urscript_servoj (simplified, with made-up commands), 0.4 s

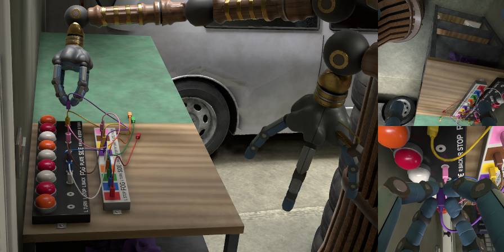R joints 46 74 -82 41 109 -82 -135, 843 -442 140, 9 56 -82, -59 69 41, 18, tips 0 -18 179, 17 0 179, 1 19 179, -19 -1 179. L joints 99 97 -84 143 -75 78 102, 394 366 323, 5 -20 -98, 53 83 -15, 195, tips 0 110 179, 110 0 179, 0 -110 179, -110 0 179. Torso joints 452. Base. Camera 892 1336 885, -23 -88 -42, -97 21 10
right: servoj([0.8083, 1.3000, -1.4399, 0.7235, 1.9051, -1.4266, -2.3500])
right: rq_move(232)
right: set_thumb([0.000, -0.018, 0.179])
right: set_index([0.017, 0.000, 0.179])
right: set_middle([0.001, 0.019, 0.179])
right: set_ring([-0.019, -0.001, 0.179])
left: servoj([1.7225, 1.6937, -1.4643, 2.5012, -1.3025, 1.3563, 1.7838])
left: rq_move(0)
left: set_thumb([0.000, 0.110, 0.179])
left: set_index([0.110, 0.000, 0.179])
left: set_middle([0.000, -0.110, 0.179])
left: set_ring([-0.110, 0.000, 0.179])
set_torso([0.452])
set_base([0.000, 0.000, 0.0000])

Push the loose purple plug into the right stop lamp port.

right: servoj([0.8095, 1.2960, -1.4376, 0.7210, 1.9041, -1.4219, -2.3526])
right: rq_move(251)
right: set_thumb([0.000, -0.019, 0.179])
right: set_middle([-0.007, 0.008, 0.174])
right: set_ring([-0.008, 0.007, 0.174])
left: servoj([1.7216, 1.6935, -1.4649, 2.5001, -1.3025, 1.3564, 1.7836])
